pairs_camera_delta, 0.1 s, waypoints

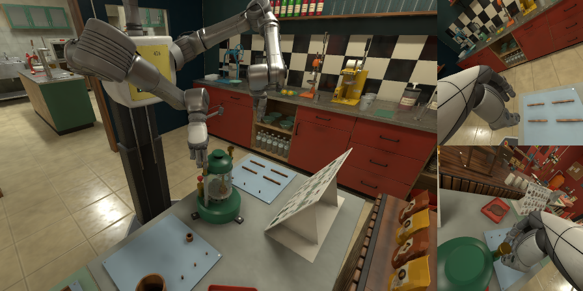R -58 64 751, 0 87 49, 1 49 -87, 15, tips 16 33 134, 26 69 135, 6 60 132, -11 47 60. L 192 -131 954, 1 87 49, -29 47 -83, 33, tips 14 -26 134, 25 -75 136, 7 -75 135, -11 -44 72. Base. Camera 700, 0 -88 -48

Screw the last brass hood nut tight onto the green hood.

R: position x=+7 y=-1 z=+1 rotation rx=+0.0 ry=+0.0 rz=-0.3 grip=-14 thumb thumb_x=+2 thumb_y=+22 thumb_z=-8 index index_x=-2 index_y=-11 index_z=-3 middle middle_x=+0 middle_y=-3 middle_z=-1 ring ring_x=+0 ring_y=+0 ring_z=+0 | L: position x=+1 y=+1 z=+0 grip=-1 thumb thumb_x=+0 thumb_y=+0 thumb_z=+0 index index_x=+0 index_y=+0 index_z=+0 middle middle_x=+0 middle_y=+1 middle_z=+0 ring ring_x=+0 ring_y=+0 ring_z=+0 | base forward=+0 left=+0 turn_left=+0.0
